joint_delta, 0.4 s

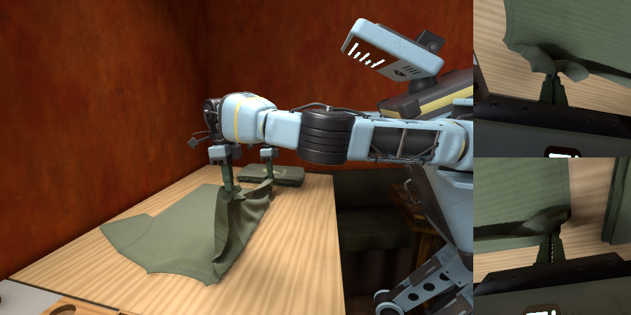R joints 115 32 -93 75 95 -91 43, 578 -218 99, -13 1 -99, 0 -100 -1, 4. L joints 120 28 -86 62 94 -103 35, 612 234 185, -14 0 -99, 0 -100 0, 4. Torso joints 406. Base. Camera 376 919 427, 29 -93 -21, -95 -30 1

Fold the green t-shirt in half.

R497488500477502495488499 L495483499463493504478499 B500500500
